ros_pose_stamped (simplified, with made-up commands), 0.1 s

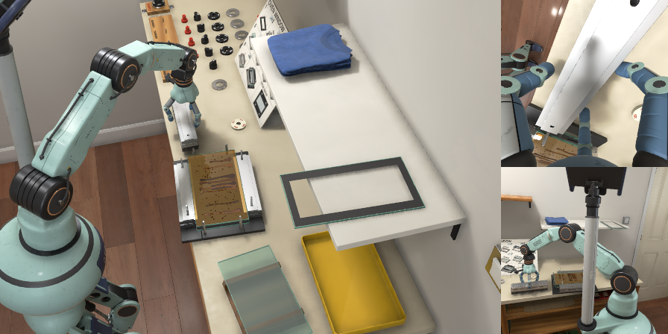R 409 460 68, -6 1 -100, 100 0 -6, 89, tips 0 -52 146, 46 27 147, -46 27 147. Base. Camera 296 -1136 1491, 14 67 -73, 97 -24 -3
pose: {position: {x: 0.4088, y: 0.4597, z: 0.0680}, orientation: {x: -0.707, y: -0.706, z: 0.018, w: 0.024}}
gripper: {position: 0.0893}
thumb: {thumb_x: 0.0000, thumb_y: -0.0523, thumb_z: 0.1464}
index: {index_x: 0.0456, index_y: 0.0265, index_z: 0.1469}
middle: {middle_x: -0.0458, middle_y: 0.0267, middle_z: 0.1467}
base: {forward: 0.0000, left: 0.0000, turn_left: 0.000}

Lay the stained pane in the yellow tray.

pose: {position: {x: 0.4088, y: 0.4597, z: 0.0770}, orientation: {x: -0.707, y: -0.706, z: 0.018, w: 0.024}}
gripper: {position: 0.0887}
thumb: {thumb_x: 0.0000, thumb_y: -0.0530, thumb_z: 0.1469}
index: {index_x: 0.0454, index_y: 0.0261, index_z: 0.1468}
middle: {middle_x: -0.0455, middle_y: 0.0261, middle_z: 0.1464}
base: {forward: -0.0001, left: 0.0000, turn_left: 0.000}
